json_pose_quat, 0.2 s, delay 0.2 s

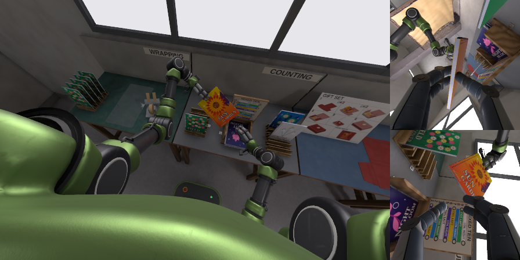R 498 -140 1026, 73 68 -8, -8 20 98, 30, tips 0 -24 146, 12 23 146, -12 23 146. L 607 80 1127, -49 -81 -31, 68 -14 -71, 0, tips 0 7 144, 12 -9 146, -12 -10 147. Base. Camera 97 17 1693, 45 12 -88, 25 -97 0
{"right": {"position": [0.498, -0.140, 1.026], "rotation": [0.332, 0.223, 0.701, 0.590], "gripper": 0.030, "thumb": [0.000, -0.024, 0.146], "index": [0.012, 0.023, 0.146], "middle": [-0.012, 0.023, 0.146]}, "left": {"position": [0.607, 0.080, 1.127], "rotation": [0.052, 0.479, 0.652, -0.586], "gripper": 0.000, "thumb": [0.000, 0.007, 0.144], "index": [0.012, -0.009, 0.146], "middle": [-0.012, -0.010, 0.147]}, "base": [0.000, 0.000, 0.000]}

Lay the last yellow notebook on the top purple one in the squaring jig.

{"right": {"position": [0.454, -0.141, 1.102], "rotation": [0.320, -0.047, 0.645, 0.692]}, "left": {"position": [0.552, 0.072, 1.108], "rotation": [-0.004, 0.327, 0.518, -0.790], "thumb": [0.000, -0.018, 0.128], "index": [0.012, 0.016, 0.133], "middle": [-0.012, 0.016, 0.133]}}
